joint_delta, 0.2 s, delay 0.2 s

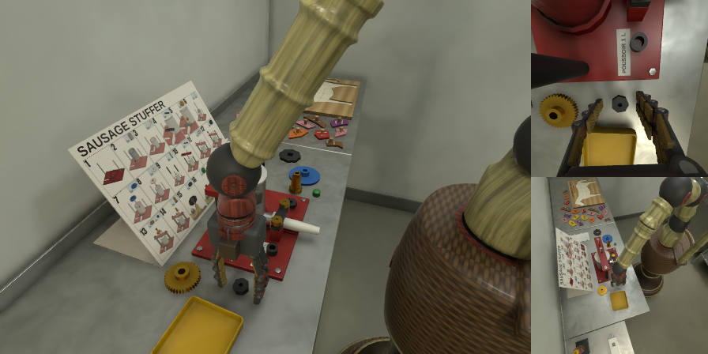R joints -39 16 40 94 0 30 -68, 434 321 21, 0 -1 -100, -96 -28 1, 68. Torso joints 261. Camera 185 618 560, 45 -68 -58, -83 -56 2

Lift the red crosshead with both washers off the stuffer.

R501452474520500554499500
